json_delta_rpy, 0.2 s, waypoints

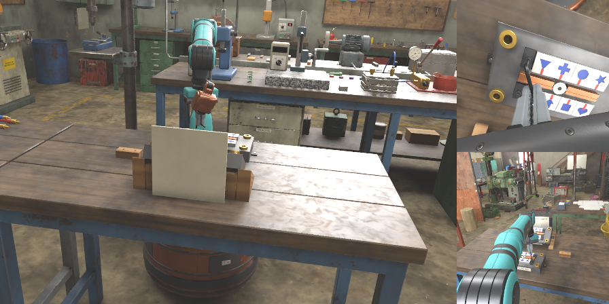R 429 153 101, 0 0 -100, -66 75 0, 4. Base. Camera 1677 691 524, -88 -30 -36, -34 94 5

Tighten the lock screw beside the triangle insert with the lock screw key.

{"arm": {"position": {"x": 0.0, "y": 1.4, "z": -3.0}, "rotation": {"roll": 0.0, "pitch": 0.1, "yaw": 1.5}, "grip": 0.00}, "base": {"forward": -0.1, "left": -0.2, "turn_left": 0.0}}
